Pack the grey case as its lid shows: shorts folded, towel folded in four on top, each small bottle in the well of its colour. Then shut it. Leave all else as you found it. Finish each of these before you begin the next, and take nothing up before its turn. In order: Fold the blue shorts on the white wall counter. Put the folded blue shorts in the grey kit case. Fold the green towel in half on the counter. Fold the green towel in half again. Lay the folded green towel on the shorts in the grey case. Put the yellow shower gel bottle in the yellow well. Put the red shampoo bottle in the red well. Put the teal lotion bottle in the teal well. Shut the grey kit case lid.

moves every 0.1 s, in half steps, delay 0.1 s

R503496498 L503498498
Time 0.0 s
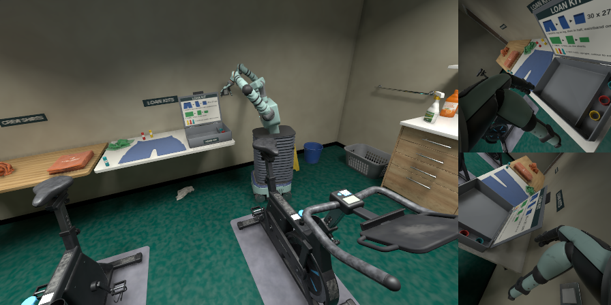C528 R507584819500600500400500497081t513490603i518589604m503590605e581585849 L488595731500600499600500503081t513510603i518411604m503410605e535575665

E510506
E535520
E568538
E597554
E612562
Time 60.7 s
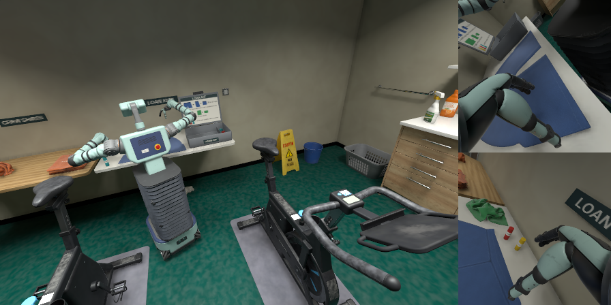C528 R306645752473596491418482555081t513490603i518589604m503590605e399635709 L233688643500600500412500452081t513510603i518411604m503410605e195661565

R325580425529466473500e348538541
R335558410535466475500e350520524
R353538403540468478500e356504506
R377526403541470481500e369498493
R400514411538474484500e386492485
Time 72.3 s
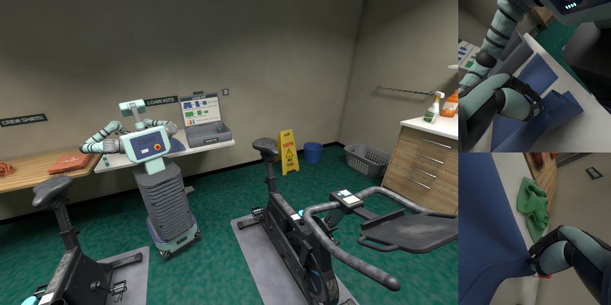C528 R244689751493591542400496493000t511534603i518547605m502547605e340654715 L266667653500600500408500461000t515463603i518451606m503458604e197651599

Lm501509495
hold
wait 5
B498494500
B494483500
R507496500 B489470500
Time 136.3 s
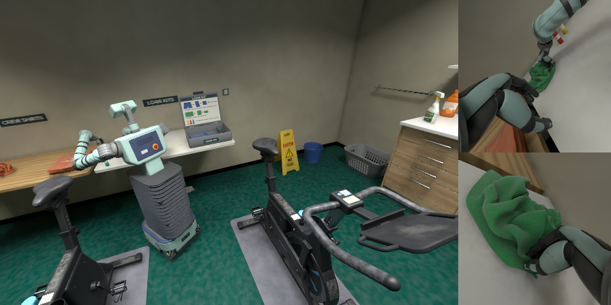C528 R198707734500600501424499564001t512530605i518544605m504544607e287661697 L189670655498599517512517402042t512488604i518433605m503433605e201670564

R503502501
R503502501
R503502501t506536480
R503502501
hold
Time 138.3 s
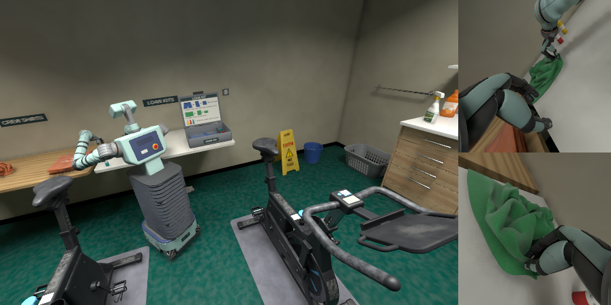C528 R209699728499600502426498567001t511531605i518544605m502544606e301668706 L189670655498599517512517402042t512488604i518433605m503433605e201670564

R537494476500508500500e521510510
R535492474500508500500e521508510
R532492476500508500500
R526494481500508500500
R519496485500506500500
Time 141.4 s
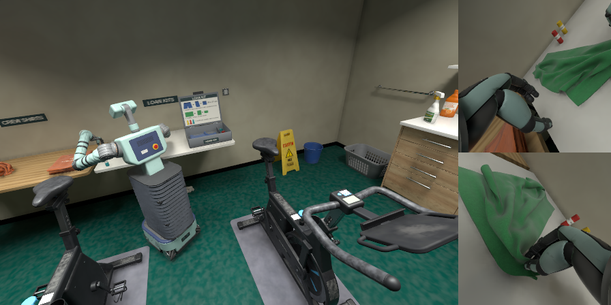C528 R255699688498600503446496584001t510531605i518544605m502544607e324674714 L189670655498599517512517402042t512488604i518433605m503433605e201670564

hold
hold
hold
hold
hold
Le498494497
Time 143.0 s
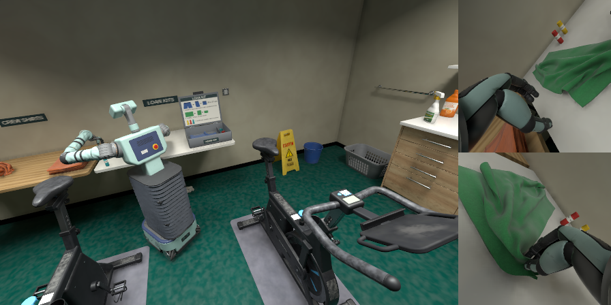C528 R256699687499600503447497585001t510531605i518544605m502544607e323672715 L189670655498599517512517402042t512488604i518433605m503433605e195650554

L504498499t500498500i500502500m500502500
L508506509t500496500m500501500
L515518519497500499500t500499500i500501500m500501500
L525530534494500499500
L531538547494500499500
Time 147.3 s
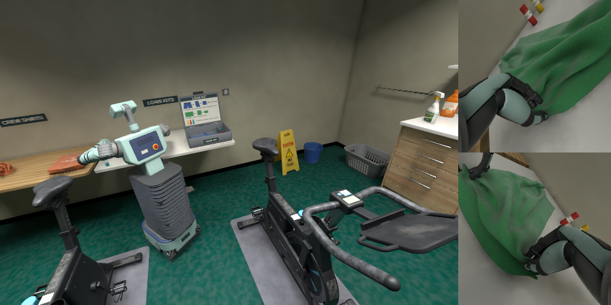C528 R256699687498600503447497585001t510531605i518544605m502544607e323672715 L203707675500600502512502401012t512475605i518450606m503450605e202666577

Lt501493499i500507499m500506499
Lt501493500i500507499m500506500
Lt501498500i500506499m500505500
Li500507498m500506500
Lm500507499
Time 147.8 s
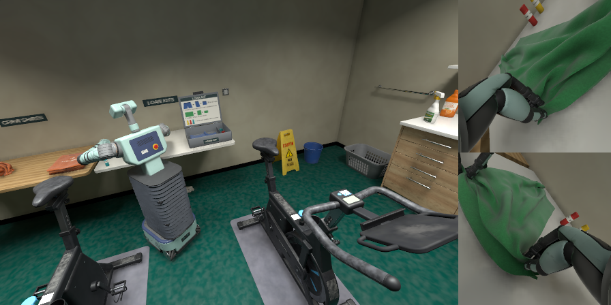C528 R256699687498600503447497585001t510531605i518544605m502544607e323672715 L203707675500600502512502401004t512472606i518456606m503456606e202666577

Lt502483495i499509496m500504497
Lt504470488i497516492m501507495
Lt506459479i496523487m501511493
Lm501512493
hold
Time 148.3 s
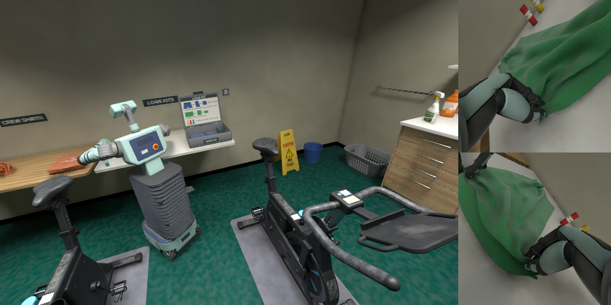C528 R256699687498600503447497585001t510531605i518544605m502544607e323672715 L203707675500600502512502401000t512471605i518459605m504457605e202666577

hold
L500504500
hold
L500504500
hold
L501504502
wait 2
L500504500
L501504502
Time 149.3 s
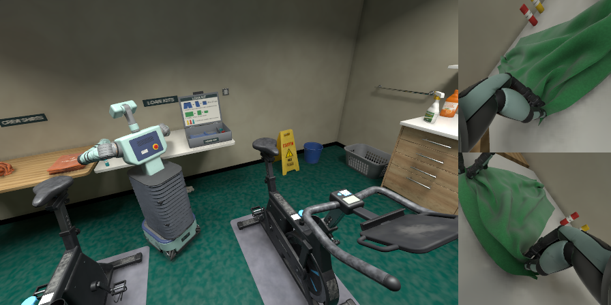C528 R256699687498600503447497585001t510531605i518544605m502544607e323672715 L203707676500600502512502401000t512471605i518459605m504457605e202666578

hold
hold
L501504502
hold
hold
hold
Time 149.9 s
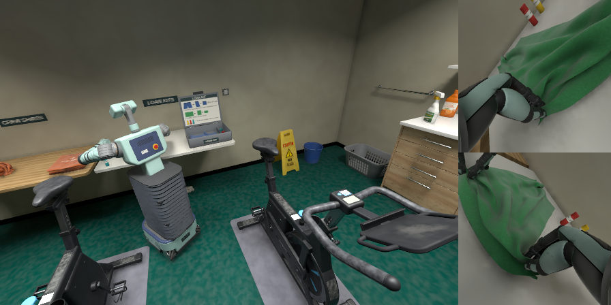C528 R256699687498600503447497585001t510531605i518544605m502544607e323672715 L203707676500600502512502401000t512471605i518458605m504457605e202666579

R500490500503498501500 L502492499500498500500
R499480503e500478507 L501478497503496501500
R499470506501496502500e500460514 L498458494506494501500
R502462506502494503500e503456515 L501444490506494501500
R500460507504494502500e503458515 L501440490503494501500
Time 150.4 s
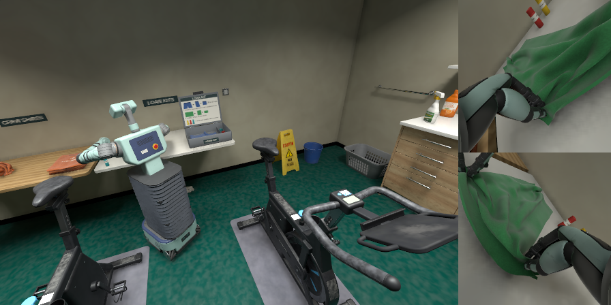C528 R256695689497600504445495583001t510531605i518544605m502544607e323666717 L202701676500600504515504401000t512470605i518458605m504457605e202663577

R498458508504494502500e502466511 L499440491504492499500
R498460508504494502500 L500442493506492501500
R498460508504494502500 L500442493506494501500
R499456510504494502500 L498440494506494501500
R498454508504494502500 L498442494506492501500
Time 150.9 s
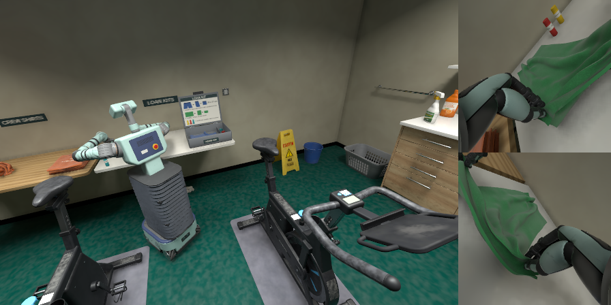C528 R255684692495600508440491580001t511531605i518544605m502544607e324657720 L202685674498600509522509403000t512470605i518458605m504457605e199656575

R498452508505496504500 L499442496506492501500
R498452508506496506500 L499444496507492503500
R497448509506498506500e498486501 L498444497508490504500
R496446508506498506500e498484501 L498442497508490504500i496524486
R496444508507496507500e498480501 L498442497508492502500
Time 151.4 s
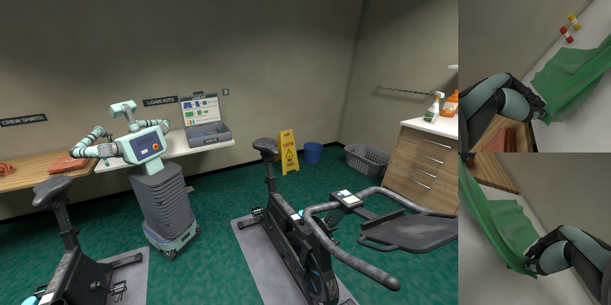C528 R254671695490599512438484577001t511531605i518544605m502545607e325650721 L201670674495599515530516406000t511470605i518458605m504457606e197649574

R496442508507496507500e498478501 L499444496508492502500
R496444508506498506500e497480502 L499444496508492504500
R497440509506498506500e497480499 L498442497508490504500m500513492
R497440509506496506500 L499444496507490503500
R497440509507496507500 L499444496507492503500
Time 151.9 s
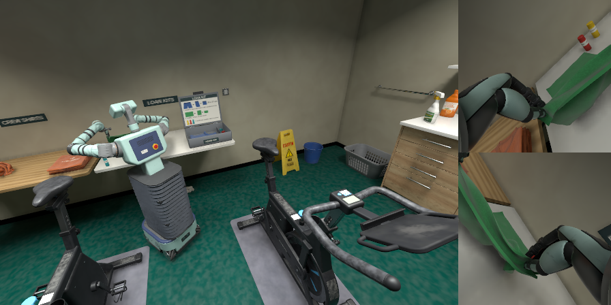C528 R252655698484597518437476574000t511531605i518544605m502545607e325642722 L200654673490597522537524410000t511470605i518459605m504457606e197641573

R497440509509498506500 L501444497509492503500
R495440511509498506500 L501444497509490503500
R495442511506496506500e492492498 L499444496508490504500
R497442509506496506500e489494498 L501442497508492504500
R498442511506498506500e491490497 L502444499507492503500
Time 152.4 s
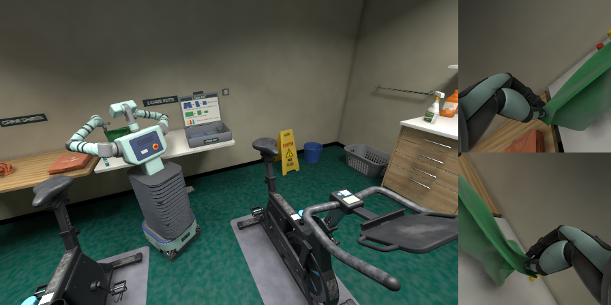C528 R250639702479595523436468570000t511532605i518544605m502545607e325636721 L199639673485595528544532416000t511470605i518459605m504457606e197634574

R499442513506500506500e491488497 L502444499505494504500
R499444513506500506500 L503444498505494504500
R497446514505500504500 L503446501505494504500
R496444515505500504500 L501444504505494504500
R497444514503500505500 L500444507505494504500
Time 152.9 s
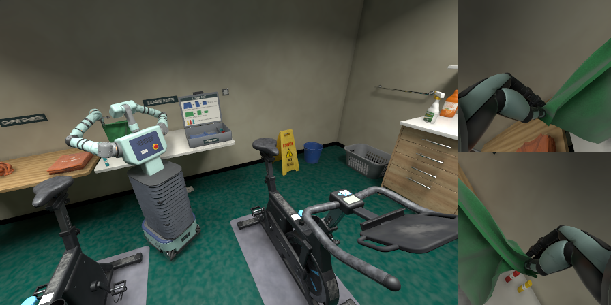C528 R249624707475593528437463568000t511532605i518545605m502545607e323631721 L199625674480593532548537421000t511469605i518459605m504457606e199626576

R497444514503500505500e481494493 L501444509505496504500
R497446514506500506500e481494493 L503446508505496504500
R497446514506500506500e494480494 L501446509507494503500
R497446517505500504500e494480494 L501446509507494503500
R497444517505500504500 L502444511505494504500
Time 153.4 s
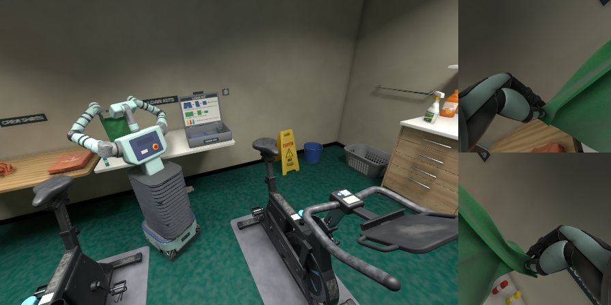C528 R247609712471591531439458567000t511532604i518545605m502545607e321625719 L199610678477591535551542425000t511469605i519459605m504457606e203617581

R498444516506500506500 L502446511505494504500
R498444516 L502446511505496504500
R496446515505500504500 L499444510505496504500
R494446513506500506500 L501444509505494504500
R497446514506500506500 L501446509506494506500
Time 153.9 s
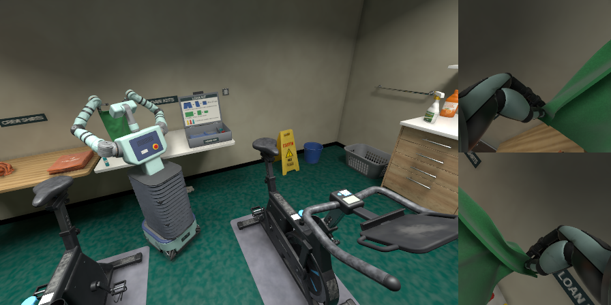C528 R246595717469588534440453565000t511532604i518545605m502545607e317620717 L199595681472589537553546429000t511469605i519459605m504457606e208609587

R499456510 L502456506505496504500
R500468507502500503500 L501468502504496502500
R501482502502500503500 L502482499
R501492497 L501494497
hold
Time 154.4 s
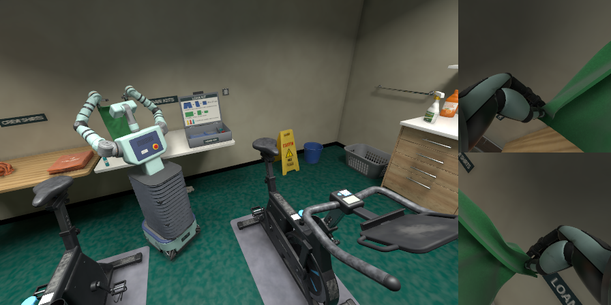C528 R245587720466587536441450564000t511532604i518545605m502545607e314616715 L199587683469587539555550433000t511469605i519459605m504457606e213604591

hold
hold
hold
R504496495 L501496494
L500496493
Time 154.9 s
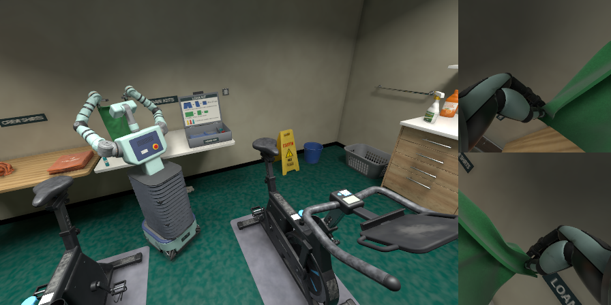C528 R245587720466587537441450564000t511532604i518545605m502545607e314616715 L199587683469587539555550433000t511469605i519459605m504457606e213604591

hold
hold
hold
hold
hold
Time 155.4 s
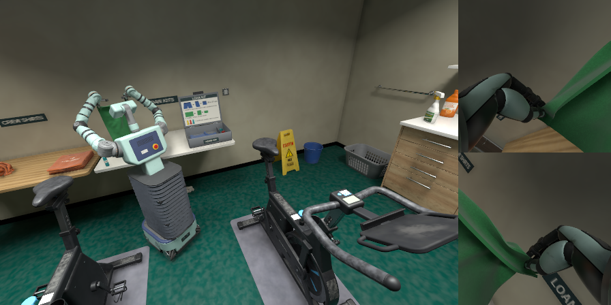C528 R245587720466587537441450564000t511532604i518545605m502545607e314616715 L199587683469587539555550433000t511469605i519459605m504457606e213604591

hold
hold
hold
hold
hold
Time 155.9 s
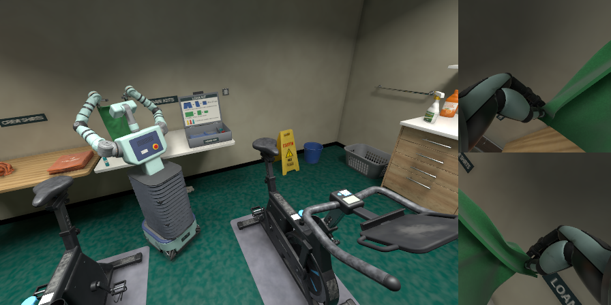C528 R245587720466587537441450564000t511532604i518545605m502545607e314616715 L199587683469587539555550433000t511469605i519459605m504457606e213604591

hold
hold
hold
hold
hold
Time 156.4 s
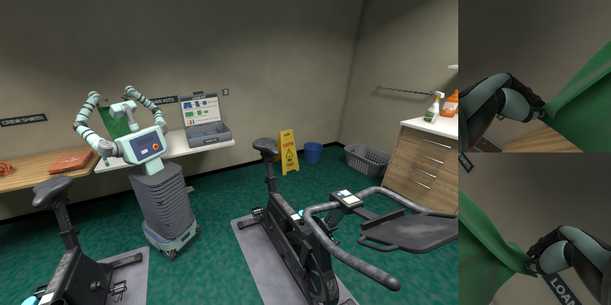C528 R245587720466587537441450564000t511532604i518545605m502545607e314616715 L199587683469587539555550433000t511469605i519459605m504457606e213604591

hold
hold
hold
hold
hold
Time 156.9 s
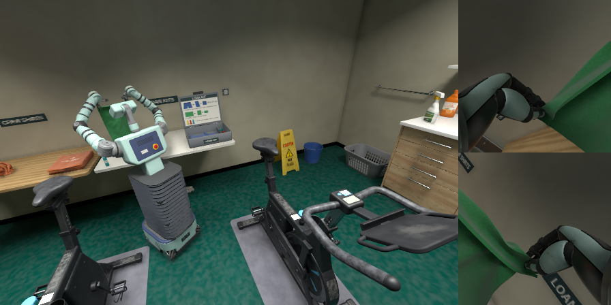C528 R245587720466587537441450564000t511532604i518545605m502545607e314616715 L199587683469587539555550433000t511469605i519459605m504457606e213604591

hold
hold
hold
hold
hold
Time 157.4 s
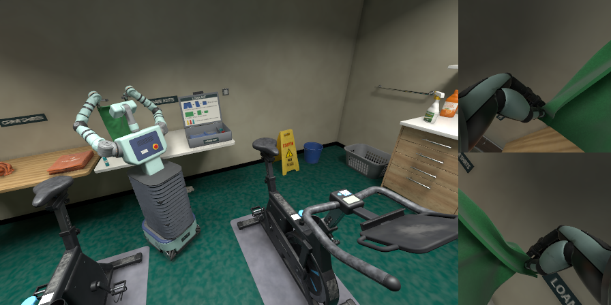C528 R245587720466587537441450564000t511532604i518545605m502545607e314616715 L199587683469587539555550433000t511469605i519459605m504457606e213604591

hold
hold
hold
hold
hold
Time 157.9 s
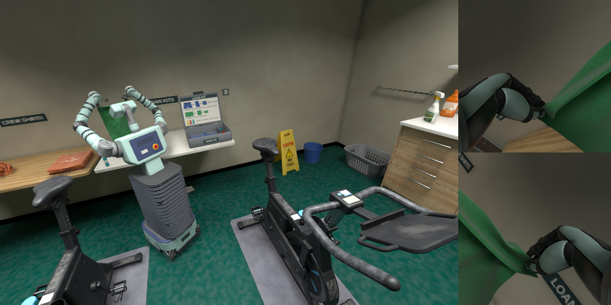C528 R245587720466587537441450564000t511532604i518545605m502545607e314616715 L199587683469587539555550433000t511469605i519459605m504457606e213604591

hold
hold
hold
hold
hold
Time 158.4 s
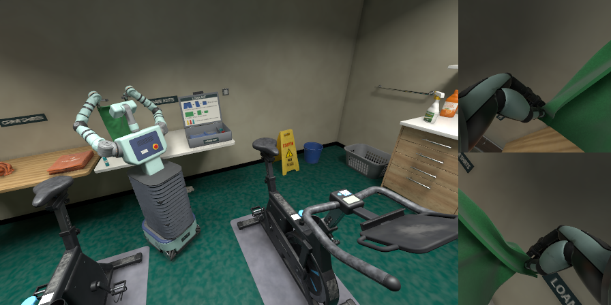C528 R245587720466587537441450564000t511532604i518545605m502545607e314616715 L199587683469587539555550433000t511469605i519459605m504457606e213604591

hold
B498496491
B493489476
B488482461
B485476448
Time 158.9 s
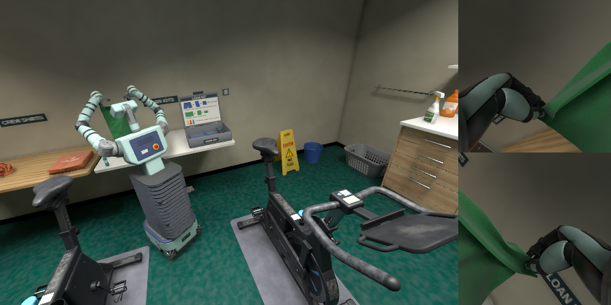C528 R253587724469587539444450566000t511532604i518545605m502545607e321616716 L205587689472587541552550430000t511469605i519459605m504457606e216604595

R518496504 B482472439
B481471435
B481471436
B483474442
B486478451
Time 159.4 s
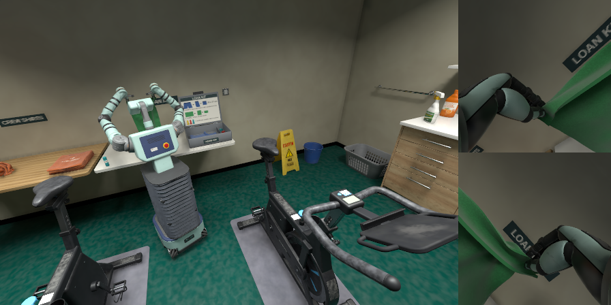C528 R308587743478587545462450578000t510532604i518545605m502545607e368616718 L254587721481587546533550420000t511469605i519459605m504457606e238604625

B489484464
B494491480
hold
hold
hold
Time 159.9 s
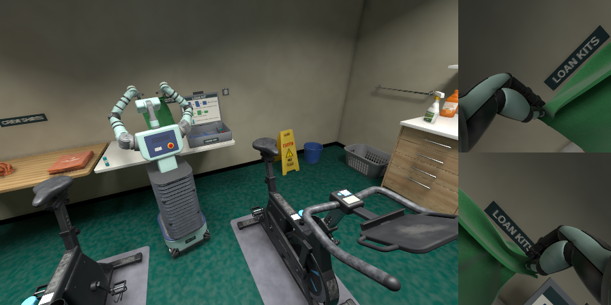C528 R329587746482587547469450581000t510532604i518544605m502545607e391616715 L272587729485587548526550417000t511469605i519459605m504457606e251604638

hold
hold
hold
hold
hold
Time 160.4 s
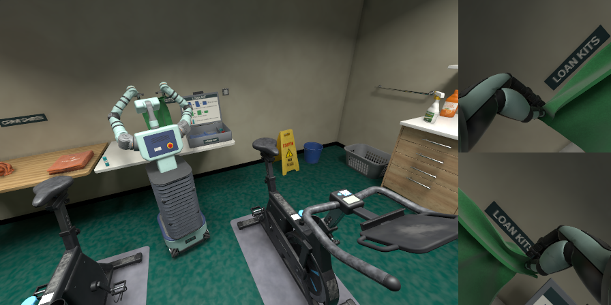C528 R329586746482587547469450581000t510532604i518544605m502545607e391616716 L272587729485587548526550417000t511469605i519459605m504457606e251604638

hold
hold
E496500
E480503
L501496496 E459506
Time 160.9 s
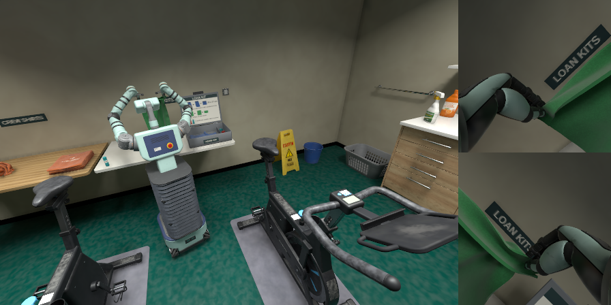C528 R328587746482587547469450581000t510532604i518544605m502545607e391616716 L272587729485587548526550417000t511469605i519459605m504457606e251604638

E447508
E456507
hold
hold
hold
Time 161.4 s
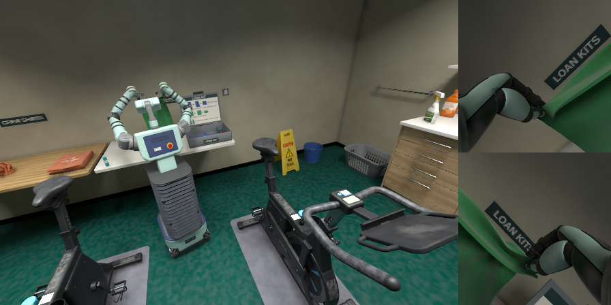C528 R328587746482587547469450581000t510532604i518544605m502545607e391616716 L272587729485587548526550417000t511469605i519459605m504457606e251604638

hold
hold
hold
hold
hold
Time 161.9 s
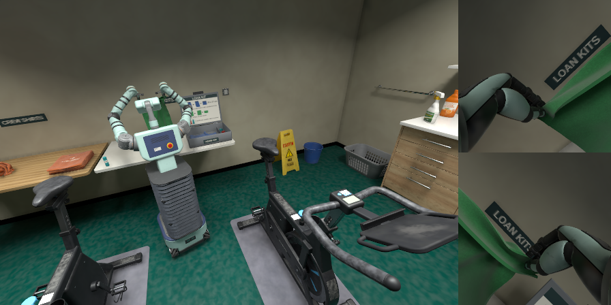C528 R328587746482587547469450581000t510532604i518544605m502545607e391616716 L272587729485587548526550417000t511469605i519459605m504457606e251604638

hold
hold
hold
hold
hold
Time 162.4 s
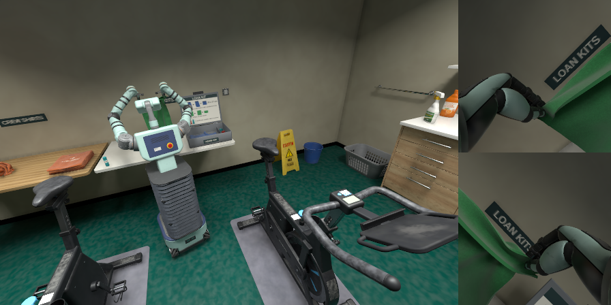C528 R328587746482587547469450581000t510532604i518544605m502545607e391616716 L272587729485587548526550417000t511469605i519459605m504457606e251604638

hold
hold
hold
hold
hold
